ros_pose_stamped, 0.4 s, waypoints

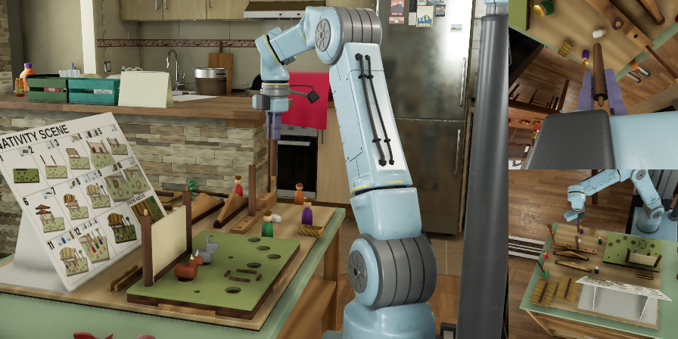R 367 -421 231, 0 -1 -100, 71 -71 0, 16. Base. Camera 3 922 446, 29 -93 -21, -96 -30 0
pose: {position: {x: 0.3668, y: -0.4205, z: 0.2306}, orientation: {x: 0.924, y: 0.382, z: -0.003, w: 0.002}}
gripper: {position: 0.0157}
base: {forward: 0.0000, left: 0.0000, turn_left: 0.000}

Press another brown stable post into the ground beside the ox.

pose: {position: {x: 0.3432, y: -0.2705, z: 0.2323}, orientation: {x: 0.924, y: 0.382, z: -0.003, w: 0.000}}
gripper: {position: 0.0000}
base: {forward: 0.0000, left: 0.0001, turn_left: 0.000}
